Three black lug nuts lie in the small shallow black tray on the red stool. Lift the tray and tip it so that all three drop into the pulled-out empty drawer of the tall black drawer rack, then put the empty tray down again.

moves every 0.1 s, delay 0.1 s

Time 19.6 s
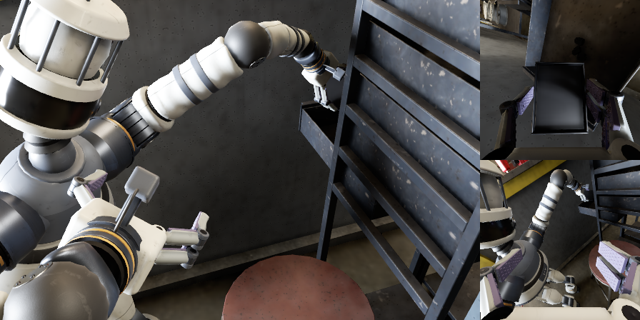C538 R476592349506541591588541476120e412596282 L570651525556576533446563444089e506584450

L472501488489483502500
L473502485489483503500
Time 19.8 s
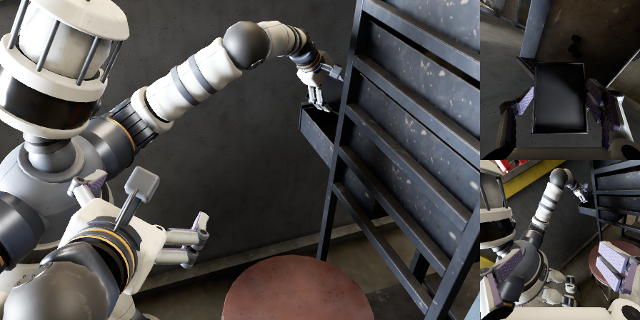C538 R476592349506541591588541476120e412596282 L565651524552579534452560436089e506584448

L472505482489483503500
L472507477488484502500
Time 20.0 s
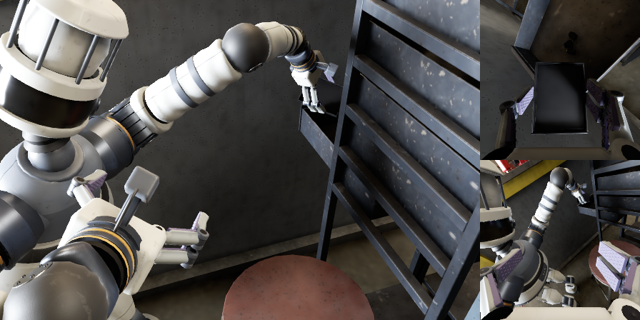C538 R476592350506541591588541476120e412596282 L558651520545583533461552424089e505583441

L472510472487485501500
L472513465486486501500e494497477
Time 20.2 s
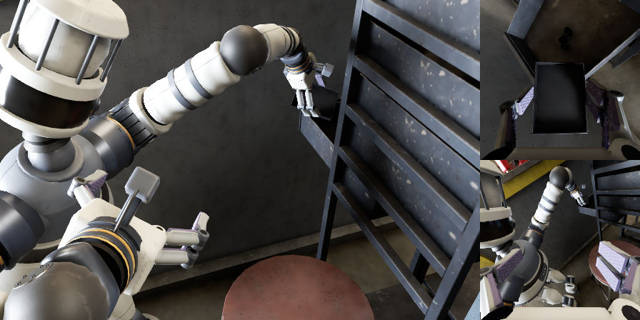C538 R476592349506541591588541476120e412596282 L554652517542585532468547418089e504582439

L472517458485487501500e492497475
L476521453485491501500e491496477
